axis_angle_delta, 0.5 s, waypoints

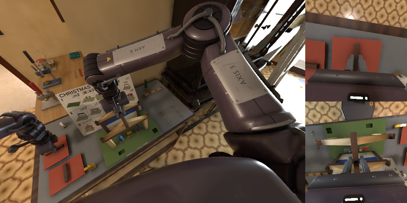R 451 51 227, -1 0 -100, -26 97 0, 24. L 454 476 40, -7 21 -98, 95 32 0, 13. Base. Head -18 50. Camera 130 -20 676, 60 -19 -77, -30 -95 0

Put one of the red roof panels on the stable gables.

right position: 1.5 -2.7 3.5; rotation: -0.73 -0.67 0.12 0.3; gripper: 4.6
left position: -0.3 -4.1 5.2; rotation: -0.50 0.87 0.02 0.5; gripper: 0.0
base: 0.0 0.0 0.0
head: 0.3 0.0
